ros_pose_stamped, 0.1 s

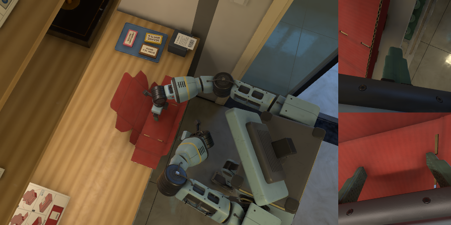R 609 -95 15, -8 -1 -100, 15 -99 0, 99. L 436 0 49, 51 0 -86, -85 -19 -50, 0. Base. Camera 392 440 1591, 10 -33 -94, -88 -47 7
right_pose: {position: {x: 0.6091, y: -0.0955, z: 0.0154}, orientation: {x: 0.996, y: 0.075, z: -0.038, w: 0.003}}
right_gripper: {position: 0.0986}
left_pose: {position: {x: 0.4363, y: -0.0001, z: 0.0486}, orientation: {x: -0.745, y: 0.613, z: -0.203, w: 0.166}}
left_gripper: {position: 0.0000}
base: {forward: 0.0000, left: 0.0000, turn_left: 0.000}

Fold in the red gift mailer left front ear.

right_pose: {position: {x: 0.6071, y: -0.0965, z: 0.0069}, orientation: {x: 0.996, y: 0.078, z: -0.044, w: 0.006}}
right_gripper: {position: 0.0990}
left_pose: {position: {x: 0.4297, y: 0.0290, z: 0.0371}, orientation: {x: -0.780, y: 0.572, z: -0.235, w: 0.099}}
left_gripper: {position: 0.0003}
base: {forward: -0.0001, left: 0.0000, turn_left: 0.000}
